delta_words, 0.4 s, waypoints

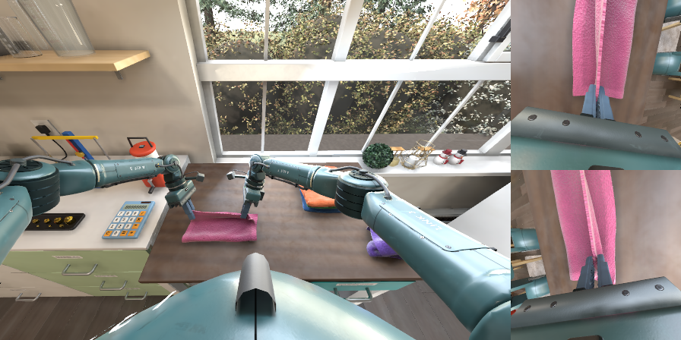R -43 556 354, -29 88 -36, -10 35 93, 8. L -235 558 348, 27 89 -37, -11 -36 -93, 3. Base. Head 0 43. Camera 1379, 0 68 73, 100 0 0

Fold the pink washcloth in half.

R right 1 down 7 away 4 tipaway 0 open 1 L down 6 away 4 tipaway 0 open 1 B500500500
